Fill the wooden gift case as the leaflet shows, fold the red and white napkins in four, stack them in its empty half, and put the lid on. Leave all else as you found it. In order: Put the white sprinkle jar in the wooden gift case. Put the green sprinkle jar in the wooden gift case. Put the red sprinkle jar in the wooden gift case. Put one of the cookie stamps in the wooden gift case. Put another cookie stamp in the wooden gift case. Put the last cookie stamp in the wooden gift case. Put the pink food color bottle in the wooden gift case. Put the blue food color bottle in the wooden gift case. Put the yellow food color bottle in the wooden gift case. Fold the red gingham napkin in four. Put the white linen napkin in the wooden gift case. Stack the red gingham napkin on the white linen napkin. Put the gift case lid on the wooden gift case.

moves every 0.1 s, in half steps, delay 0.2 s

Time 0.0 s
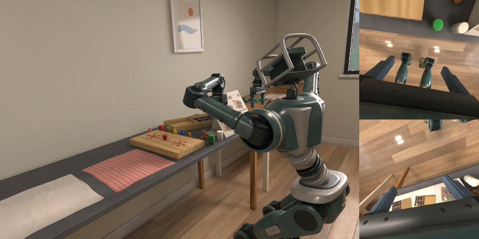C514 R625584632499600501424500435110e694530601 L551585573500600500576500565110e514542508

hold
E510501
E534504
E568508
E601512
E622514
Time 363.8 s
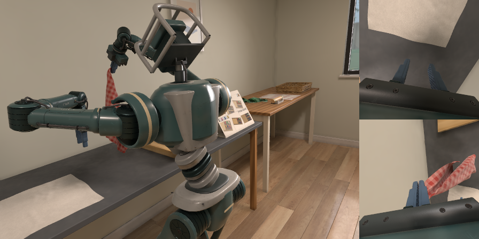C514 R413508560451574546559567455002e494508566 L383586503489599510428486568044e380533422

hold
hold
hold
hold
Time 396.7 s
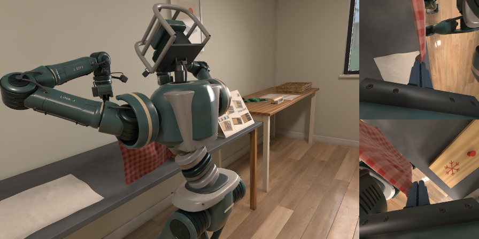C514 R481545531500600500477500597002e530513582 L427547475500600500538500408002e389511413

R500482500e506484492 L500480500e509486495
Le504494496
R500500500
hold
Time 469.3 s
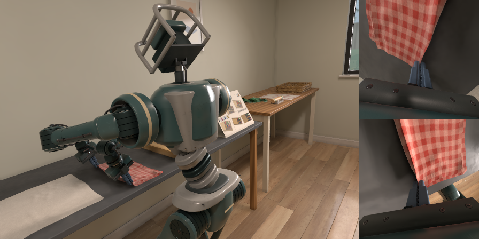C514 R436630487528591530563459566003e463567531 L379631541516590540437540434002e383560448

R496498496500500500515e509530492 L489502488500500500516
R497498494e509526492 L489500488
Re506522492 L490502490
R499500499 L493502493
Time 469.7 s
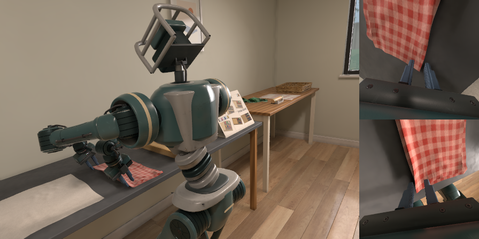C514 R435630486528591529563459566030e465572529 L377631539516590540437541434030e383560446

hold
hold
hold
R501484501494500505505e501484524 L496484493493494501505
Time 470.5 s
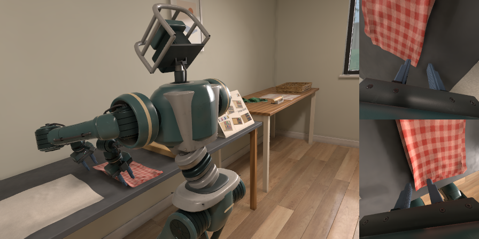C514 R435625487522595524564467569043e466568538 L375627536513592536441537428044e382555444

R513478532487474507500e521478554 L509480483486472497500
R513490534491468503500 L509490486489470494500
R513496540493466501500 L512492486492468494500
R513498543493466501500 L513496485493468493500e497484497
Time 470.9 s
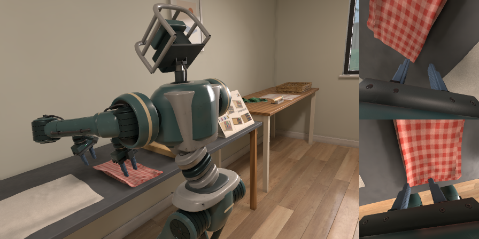C514 R438619493511598514556482581043e470562551 L376620532507596527457528414044e381549444

R514500544493466501500 L515498486493470493500
R516498543493466501500 L516498488492470494500
R514498541493466501500 L516498485492470494500
R514500541493466501500 L517500484492470494500
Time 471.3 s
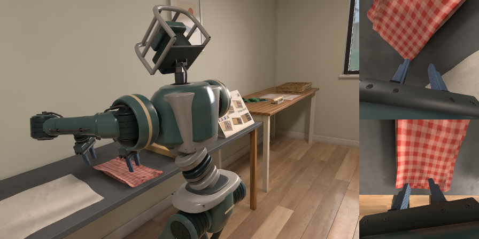C514 R441618502507599511534487593043e477561561 L379619529506597523479524405044e381547443

R514500544494468500500 L516500485492470494500
R514498544494466503500 L519500485492468494500
R516498543494466503500 L517500484492468494500
R516500543493466501500 L519500485492470494500
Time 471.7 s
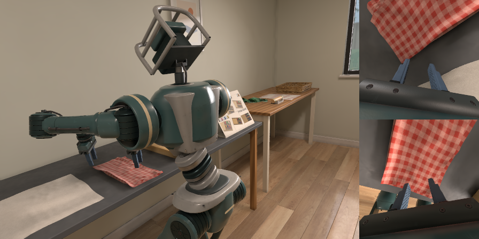C514 R444618511504600508510492599043e485560569 L383619526505598519502519402044e380545442

R514500544493466501500e546484534 L517500486492470494500
R507500543493466501500e546488531 L519502488493470493500
R503502541494466503500e539492524 L520502486495470494500
R497506541496466501500 L526506484493470496500
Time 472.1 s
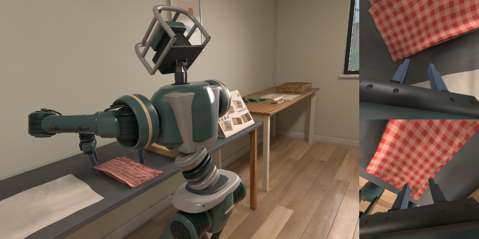C514 R447618520501600503485497599043e495557577 L386619522506599514525512404044e380543442

R489506541497466503500 L532506484492472497500
R479508542499466501500 L537506484494472497500
R472512543499466501500 L540508484494472497500
R469512540499466501500 L541510486494472497500
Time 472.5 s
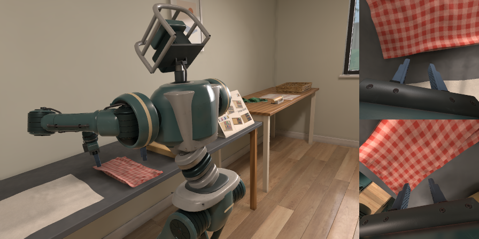C514 R445619529499600500461500592043e501557580 L392620519506599511545507411044e380543441

R471512539500466503500 L541512488493472498500
R471512539500468503500 L541512488494472500500
R472512535498470504500 L536510488496476498500
R477510528499476501500 L530508491496482498500
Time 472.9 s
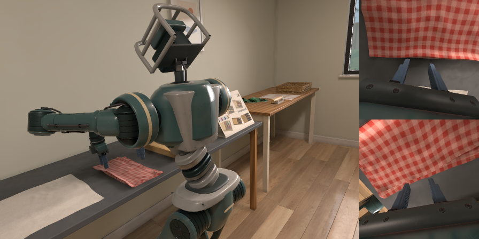C514 R439621537498600499440500580043e501557580 L401622516506600508563502422044e381543442

R484506521499482501500 L521506494496486498500
R490502510 L513502496
R497500503
hold
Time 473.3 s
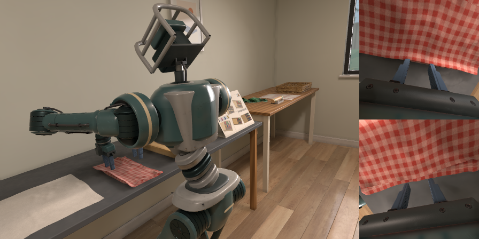C514 R435623543497600497428500569043e501557580 L407624514506600506572500431044e381543444

hold
R500504500 L500504503
R501510499500498500500 L501510504500498500500
R502516496 L504514504
R502518496501498501500 L505516506
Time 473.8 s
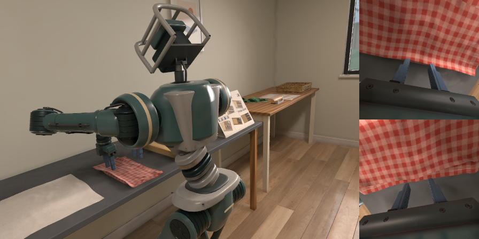C514 R435624543497600497428500569043e501558580 L407624515506600506572500431044e381544444

R502518496501498501500 L507516507
R502520496500496500500 L507516507500498500500
R500520494 L504518507
R502520496500498500500 L503518506499498501500
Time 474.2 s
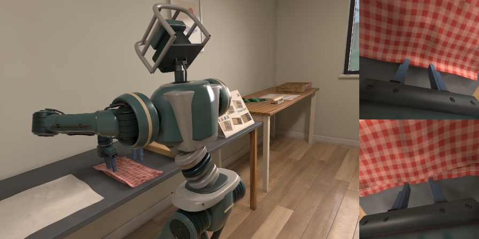C514 R435627542496600497426499568043e501560580 L408627516506600506573500432044e381546446

R500520497500498500500 L503518503
R501518499 L500516500
R501514499 L496514496
R500512500 L492510491
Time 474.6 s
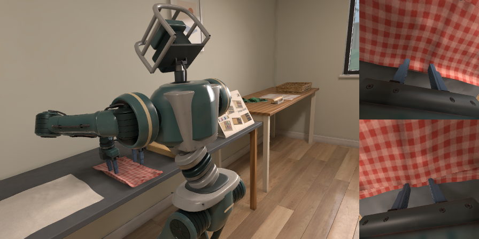C514 R435632541497600497425500566043e501562579 L409631517505600505574500433044e382548448

L490508490
L490506490
L492510491
R501506501 L496510493
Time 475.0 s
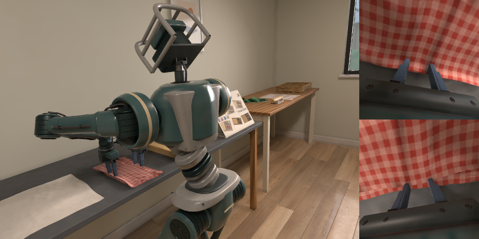C514 R435633541497600497425500566043e501562579 L408633515505600506574500433044e381548446

L499508496
hold
hold
hold
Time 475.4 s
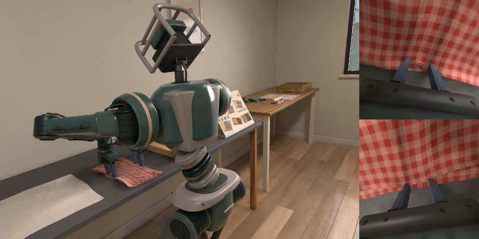C514 R435633541497600496425500566043e501562579 L407634514505600505574500433044e381549446

R501504501
R501504501500500500493 L499504499500500500493
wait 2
R500504503 L500504500500500500497
R500504503500500500493 L500504500500500500492
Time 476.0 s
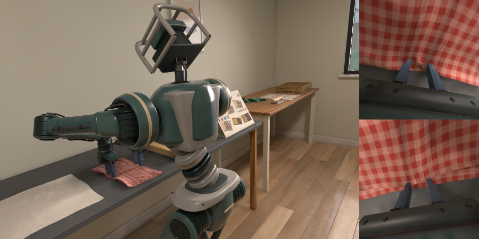C514 R435633541496600496425500566037e501562579 L407634514505600506574500433037e381549446

hold
hold
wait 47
R501504501501500499492 L500504500500500500492
hold
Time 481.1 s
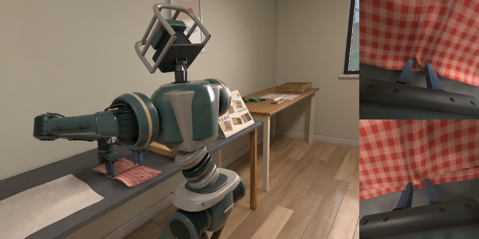C514 R435633541496600496425500566030e501563579 L407634514505600506574500433030e381549446

hold
R500504503
R500504503500500500492 L497504500500500500493
hold
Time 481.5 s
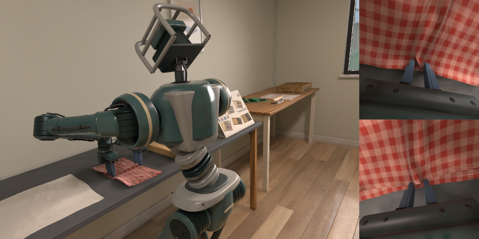C514 R435633541496600496425500566022e501562579 L407634514505600506574500433022e381549446

L499504501500500500497
hold
R500504503501500499495 L500504500500500500496
hold
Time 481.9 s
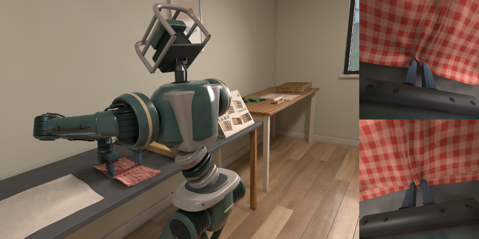C514 R435633541496600496425500566014e501563579 L407634514505600505574500433013e381549446

R501504501500500500497
hold
R501504501501502499505
hold
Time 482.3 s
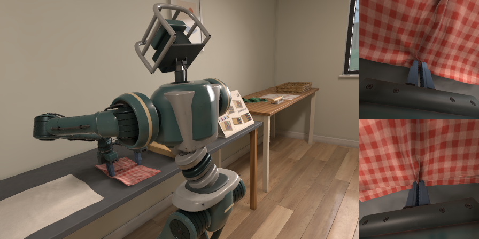C514 R435633541496600496425500566003e501563579 L407634514505600506574500433007e381549446

R500504503500500500495 L497504500500500500495
hold
hold
R501504501501500499500
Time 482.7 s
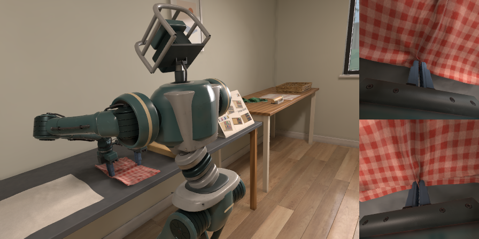C514 R435633541496600496425499566003e501563579 L407633514505600506574500433003e381549446

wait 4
R501502501 L500504500
R501500501 L500502500
R501498501 L500500500
R501496501 L500498500
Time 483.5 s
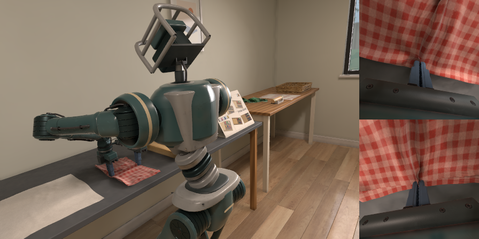C514 R435633541496600497425499566003e501562579 L407633514505600506574500433002e381549445

hold
hold
hold
hold
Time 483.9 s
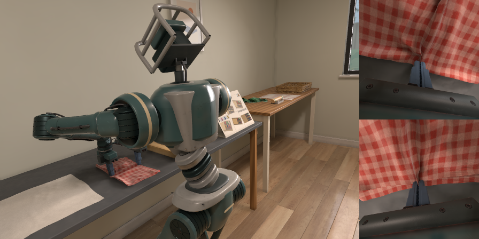C514 R435633541496600497425499566003e501562579 L407633514505600506574500433002e381549445

hold
R500488500 L500488500
R500474500 L500476500
R500468500 L500468500
R500470500 L500468500
R499468501 L500468500
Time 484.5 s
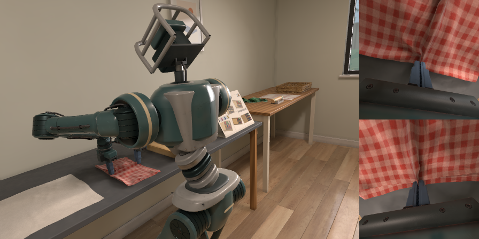C514 R435629541496600497425499566003e501560579 L407630514505600506574500433002e381547445

R500470500 L500470500
R500482500 L500480500
R500494500
hold
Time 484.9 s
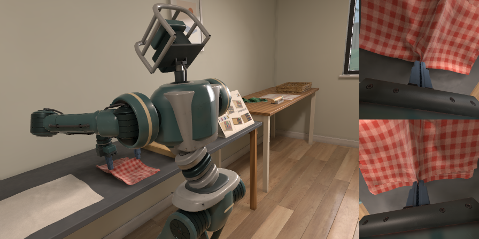C514 R435623541496600497425499566003e501557580 L407623515505600506574500433002e381544444

R500500500
R500498500 L500498500
R499482501 L500484500
R497464503 L499466501
R497448503500502500500 L499448501
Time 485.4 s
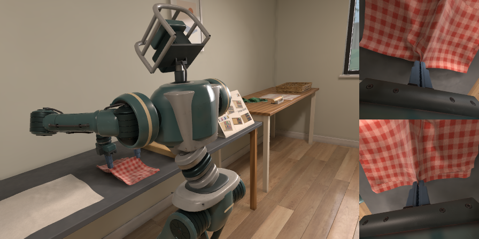C514 R435621541496600497425499566003e501557580 L407622515505600506574500433002e381543443

R497438506 L497436503499502501500
R496432507500502500500 L497430503e502460493
R494430505500502500500 L497430503
R496430504499502499500 L499432501
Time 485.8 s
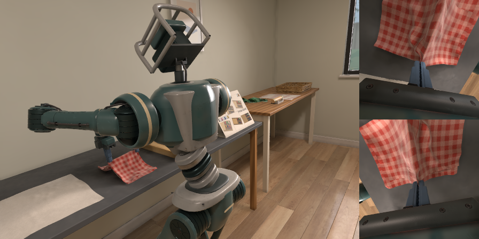C514 R434609542496600497426499567003e501551581 L406609515505600505573500432002e381537442

R496432504499502499500 L499434501
R494432505500502500500 L497432503500502500500
R496434507500502500500 L497432503
R497436506 L497436503
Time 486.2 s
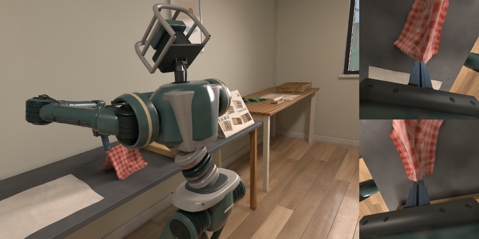C514 R433596543497600496427500568003e501544581 L406596515505600505573500432002e382531441

R496442504500502500500e500462497 L499442501
R496452504e500468497 L499454501
R497466503 L499466501
R499482501 L499482501
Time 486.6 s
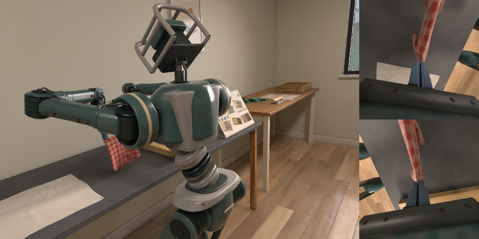C514 R432583544496600496427500569003e500537580 L406583516505600505573500431002e383526440

hold
hold
hold
hold
